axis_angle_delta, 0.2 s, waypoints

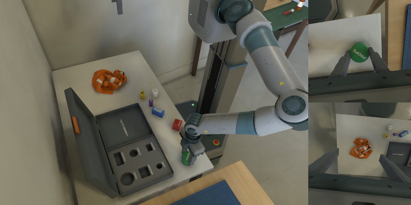R 477 -213 463, 0 0 -100, 0 100 0, 128. L 353 485 36, 0 0 -100, -7 100 0, 56. Base. Camera 680 922 1005, -22 -63 -75, -94 33 1

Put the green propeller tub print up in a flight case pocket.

right position: 0.0 0.0 0.0; rotation: 0.58 -0.82 0.06 0.1
left position: 0.3 0.0 2.7; gripper: 4.7
base: 0.0 0.0 0.0
